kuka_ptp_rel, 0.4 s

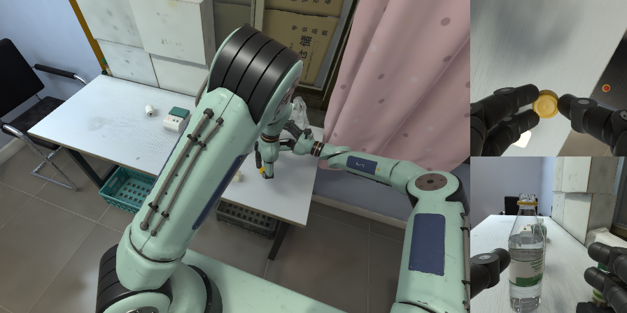R joints 16 83 28 68 45 56 -67, 745 124 144, 21 98 -5, 98 -21 0, 84, tips 0 -54 177, 15 53 178, -15 52 178. L joints -47 51 -44 108 11 44 11, 553 103 138, 1 0 -100, -89 -46 0, 19, tips 0 21 175, 15 -19 177, -15 -22 177. Torso joints 523. Camera 40 27 853, 58 22 -78, 35 -94 0

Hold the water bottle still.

R: PTP_REL {A1 -0.14, A2 0.97, A3 2.08, A4 3.62, A5 3.25, A6 -4.58, A7 -2.89}
R: GRIP(84.2)
L: PTP_REL {A1 -1.82, A2 6.28, A3 -14.42, A4 -12.56, A5 5.20, A6 18.36, A7 29.53}
L: GRIP(4.0)
